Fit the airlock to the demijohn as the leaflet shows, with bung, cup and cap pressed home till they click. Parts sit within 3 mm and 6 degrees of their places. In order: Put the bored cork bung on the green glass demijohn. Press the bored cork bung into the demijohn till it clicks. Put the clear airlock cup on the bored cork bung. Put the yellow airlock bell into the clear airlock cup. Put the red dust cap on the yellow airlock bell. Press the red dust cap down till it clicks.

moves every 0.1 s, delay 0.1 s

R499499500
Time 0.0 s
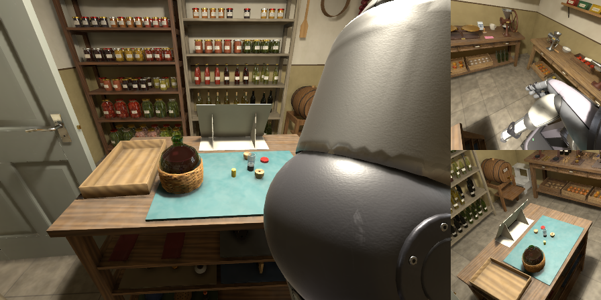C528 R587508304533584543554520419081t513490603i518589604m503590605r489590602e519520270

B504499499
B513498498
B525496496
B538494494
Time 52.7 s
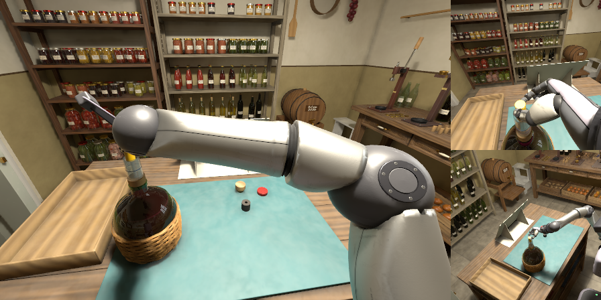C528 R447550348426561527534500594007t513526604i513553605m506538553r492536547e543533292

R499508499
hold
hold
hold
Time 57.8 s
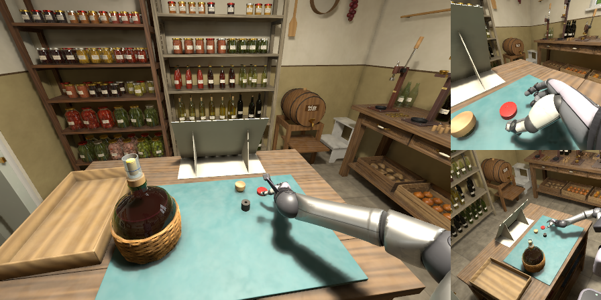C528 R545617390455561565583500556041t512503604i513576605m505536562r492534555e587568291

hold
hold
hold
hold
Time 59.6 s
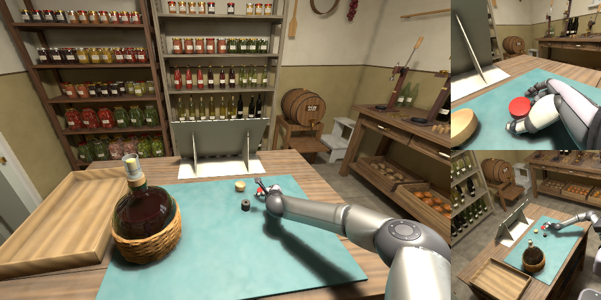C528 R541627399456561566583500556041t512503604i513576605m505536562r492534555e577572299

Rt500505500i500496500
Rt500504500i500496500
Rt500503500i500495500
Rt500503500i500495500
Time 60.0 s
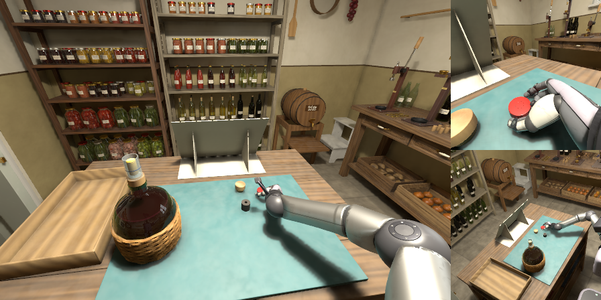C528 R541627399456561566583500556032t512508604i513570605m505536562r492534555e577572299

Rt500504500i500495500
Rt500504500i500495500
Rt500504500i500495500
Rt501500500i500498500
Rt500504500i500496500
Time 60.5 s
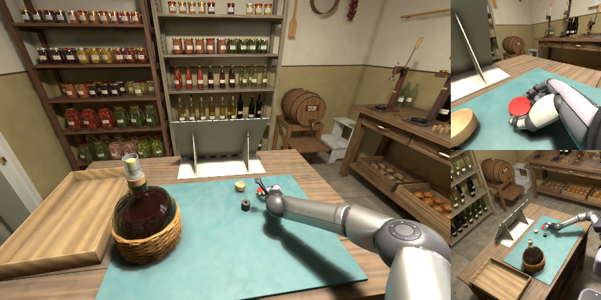C528 R541627399456561566583500556026t512512605i513564606m505536562r492534555e577572299

Rt501508499i501492499m500500498r500500498
R499497499t500512498i501489498m500500497
R496487497r500500497
R492474494t500513498i501487497m500500497
R483460487500497500500r500500498
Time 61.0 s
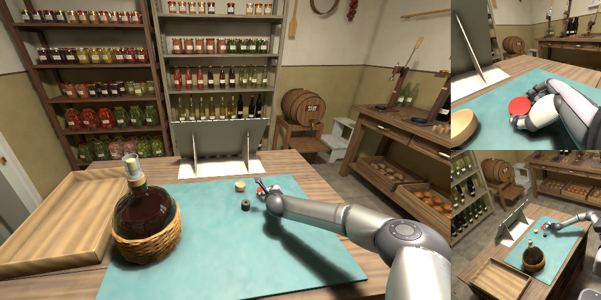C528 R540626399456561566583500556024t512513604i513563605m505536560r492534553e578571299

R474451479500493500500i501488498m500500497r500500498
R468447473500491500500r500500498e512478485
R464447469500489500500
R462449467500489500500t501513498m500500498r500500498
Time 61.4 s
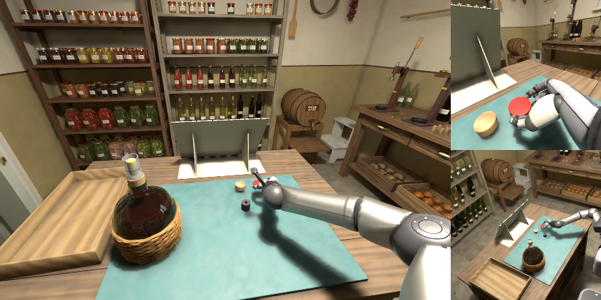C528 R535614395453561564581500559024t512513604i512563605m505536557r492534551e580564296

R461450466500489500500
R459452464500489500500
R458453463500488500500m500501498r500501499
R456455463500488500500
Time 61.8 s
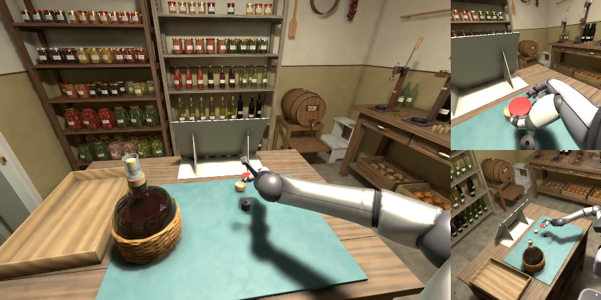C528 R523597384446561558573500568024t512513604i512563605m505536555r492534549e583557291

R455457463500488500500
R454459463500488500500r500501499e492481495
R453460463500489500500e490481497
R452461463500489500500
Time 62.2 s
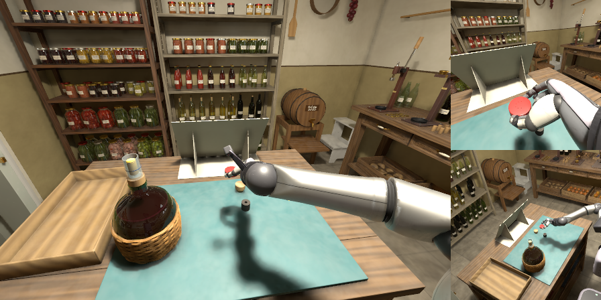C528 R506581371437560549562500578024t512513604i512563605m505537553r492535548e581550289

R450462464500489500500
R449463465500488500500
R447463466500488500500
R446464468500488500500
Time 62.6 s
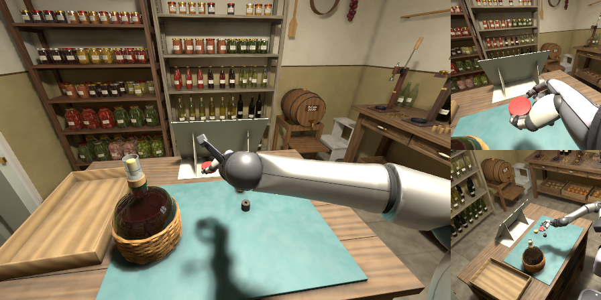C528 R490569359432560541552500586024t512513604i512563605m505537553r492535547e576543288

R445465470500489500500
R445467473500489500500
R446469477500490500500
R454475483500493500500
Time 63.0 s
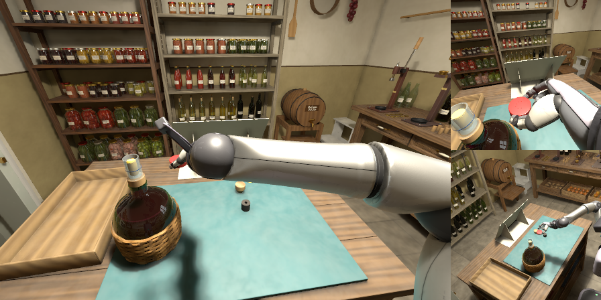C528 R472558349427561532540500592024t512513604i512563605m505537553r492535547e566536288

R464481489
R477489494
hold
hold
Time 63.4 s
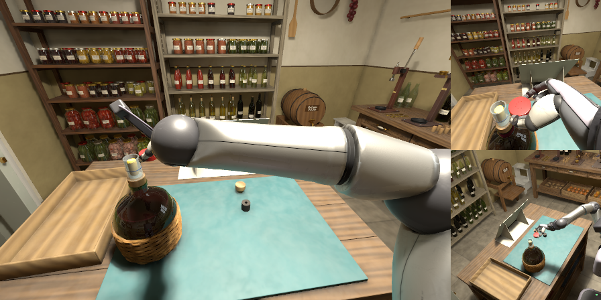C528 R460551344426561527535500594024t512513604i512563605m505537553r492535547e556532288

hold
hold
R491499502
R482499505
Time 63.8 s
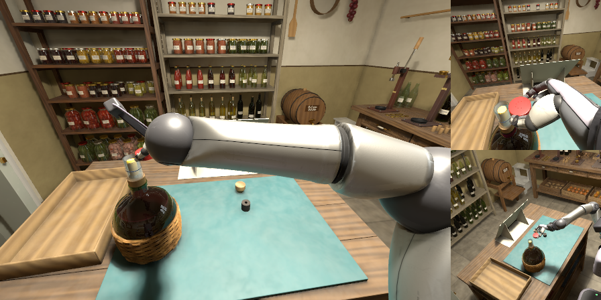C528 R458550344425561527535500594024t512513604i512563605m505537553r492535547e555531288

R476500508
R475501508
R478502507
R481503506
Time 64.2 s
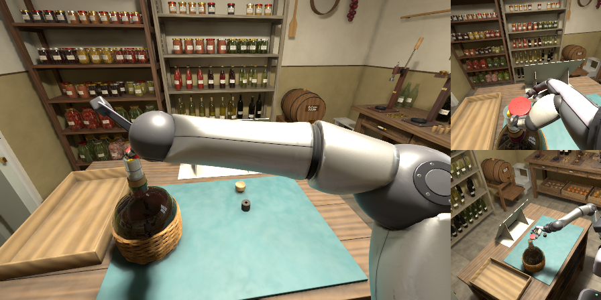C528 R452551346426561527535500594024t512513604i512563605m505537553r492535547e549531290

R486505504
R491507502
R495509501
R498510500
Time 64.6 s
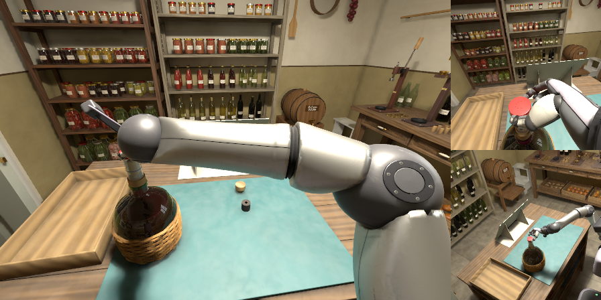C528 R447552348425561527535500594024t512513604i512563605m505537553r492535547e544532291

R499508500
hold
hold
hold
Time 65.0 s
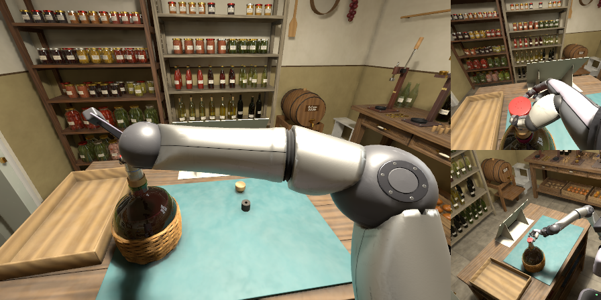C528 R447555348425561527535500594024t512513604i512563605m505537553r492535547e543532292

hold
Rt500506499i501494499
Rt501500500i500499500
Rt500499500i500502500
Rt500498500i500503500
Rt500497500i500504500
Rt500492500i500508500m500499502r500499502
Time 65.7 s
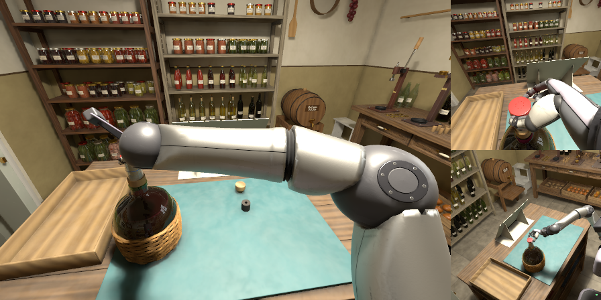C528 R447555348425561527535500594027t512511604i512565605m505537553r492535547e543533292

Rt500492500i500509500m500500505r500499504
Rm500499506r500499505
Rm500500505r500499505
Rm500500504r500500504
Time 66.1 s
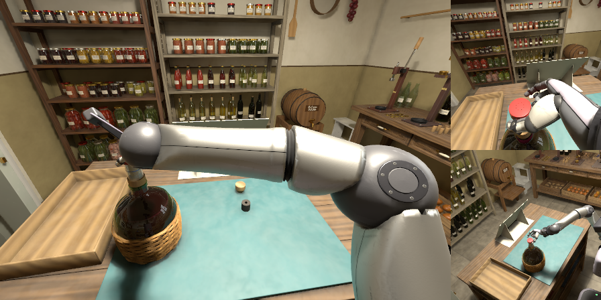C528 R447555348425561527535500594039t512504604i512574605m505537558r492534551e543532292

R501496498m500500503r500500503
R504490497501499500500
R509485495503497500500
R513483494506495499500
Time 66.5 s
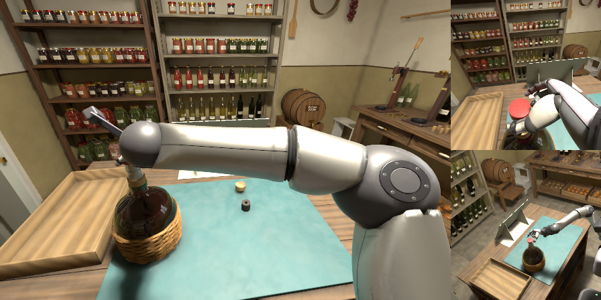C528 R447554348425561527534500594041t512502604i512575605m505536562r492534555e544532291

R516485493509493499500e523501497
R517487493510493498500
R515491493510493499500
R512493494508495499500
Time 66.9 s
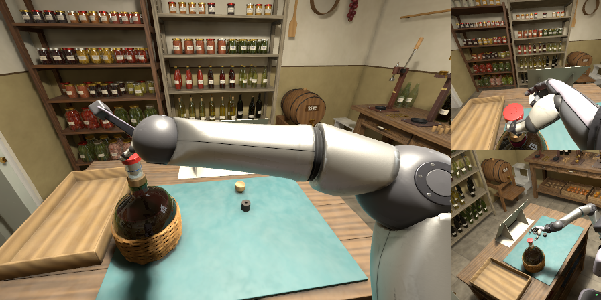C528 R451549347424559527529493595041t512502604i512575605m505536562r492534555e551532290

R508496496505496499500
hold
hold
hold
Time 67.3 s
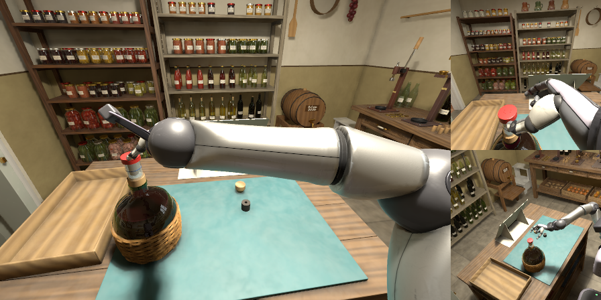C528 R455547345423558528523485596041t512502604i512575605m505536562r492534555e556532289

hold
Rt504503501i501503500m500500501
Rt526517500i502515497m500499513r500499506
Rt544538489i505527491m498524538r498507528
Rt542557473i507534483m498568537r495542544
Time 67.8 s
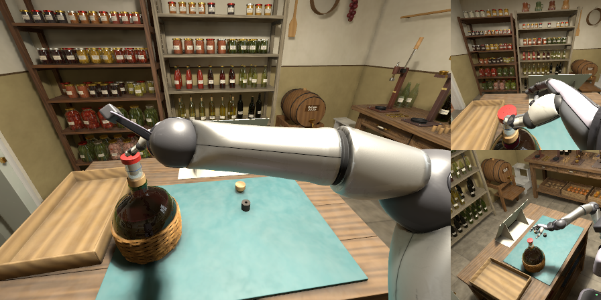C528 R455547345423558528523485596036t528511606i514585604m505535571r492533560e556532289

Rt516564462i508529481m499585512r492579526
Rt492551467i505517486m501564489r493578497
Rr499548481
Rt491509495i500499501m500507494
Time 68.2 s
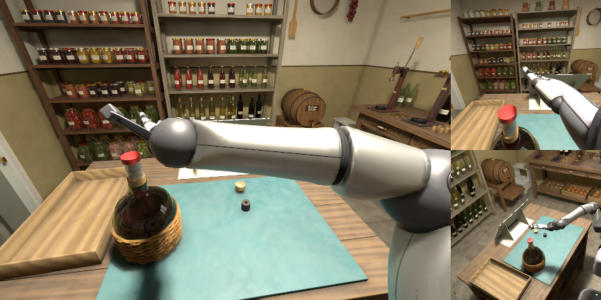C528 R455547345423558528523485596025t556581565i522618585m504620594r484612591e556532289

Rt496496505i495481515m499484509r502497502
Rt494483510i492454524m499444512r502463517
Rt486471510i494433518m501420485r505426503
Rt476464502i498442506m502436464r506426470
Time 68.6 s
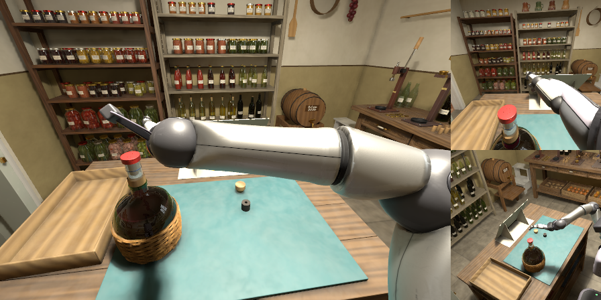C528 R455547345423558528523485596000t545575572i515588604m503584605r486596598e556532289

Rt476467495m502470464r504454458
Rt484479495r502486470
Rt491490496m501498494
Rt496497499i500497499m500500495r500500495
